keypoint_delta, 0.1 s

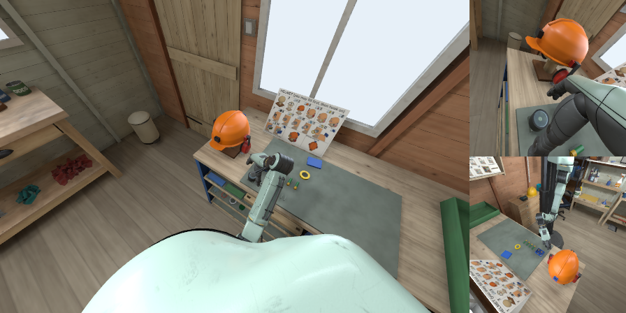R 99 697 446, -10 99 -2, -25 0 97, 115, tips 19 -13 147, 30 123 150, 8 126 150, -13 48 79. Base. Head -36 52. Camera 780, 0 78 62, 100 0 0

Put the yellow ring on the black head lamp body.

R503500500499499500501499500t500504501i500500500m500499500r500500500 B500500500 E501500
